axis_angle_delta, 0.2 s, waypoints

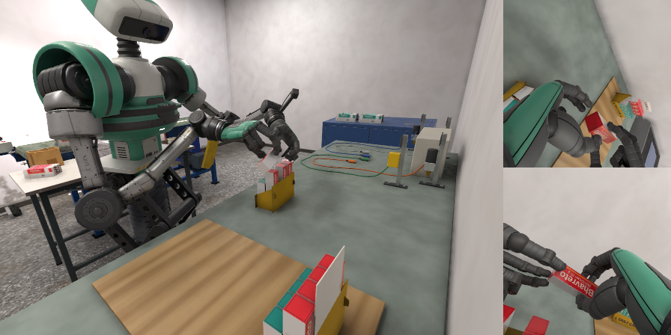R 467 -79 195, 68 -2 -73, 69 -32 65, 23, tips 15 28 124, 24 66 125, 6 66 125, -10 43 56, -22 42 51. L 486 -14 199, -7 -99 -8, -68 -1 74, 48, tips 15 -16 124, 23 -78 125, 6 -78 125, -10 -40 66, -21 -39 60. Base. Camera 590 -684 376, -27 90 -33, 96 27 -5

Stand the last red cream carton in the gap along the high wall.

right position: 0.0 0.0 0.0; gripper: 0.8; thumb: 0.1 1.1 -0.3; index: -0.1 -0.5 -0.1; middle: 0.1 -0.5 -0.2; ring: 0.0 0.0 0.0; little: 0.0 0.0 0.0
left position: -0.1 -1.4 -0.3; rotation: 0.78 0.33 0.53 0.6; gripper: 3.7; thumb: 0.0 -0.8 0.0; index: 0.0 0.8 0.0; middle: 0.0 0.8 0.0; ring: 0.0 0.0 0.0; little: 0.0 0.0 0.0
base: 0.0 0.0 0.0
